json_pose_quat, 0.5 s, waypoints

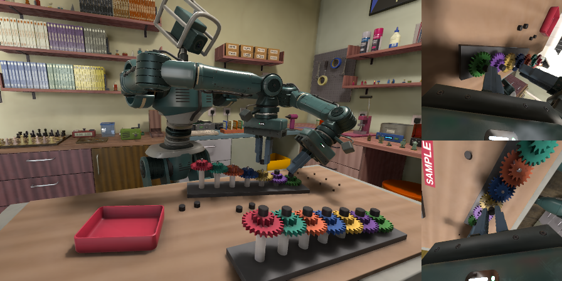R 494 0 105, 0 1 -100, -96 -26 0, 15. L 541 82 72, -33 -60 -73, -38 -62 68, 0. Base. Camera 865 -470 278, -78 59 -20, 59 80 2
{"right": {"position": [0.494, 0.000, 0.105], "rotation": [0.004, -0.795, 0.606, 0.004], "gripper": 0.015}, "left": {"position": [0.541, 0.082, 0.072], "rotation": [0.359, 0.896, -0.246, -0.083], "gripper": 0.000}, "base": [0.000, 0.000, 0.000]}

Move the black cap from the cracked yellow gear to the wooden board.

{"right": {"position": [0.551, -0.058, 0.072], "rotation": [0.002, -0.795, 0.607, 0.004], "gripper": 0.000}, "left": {"position": [0.541, 0.082, 0.055], "rotation": [0.346, 0.902, -0.245, -0.085]}}
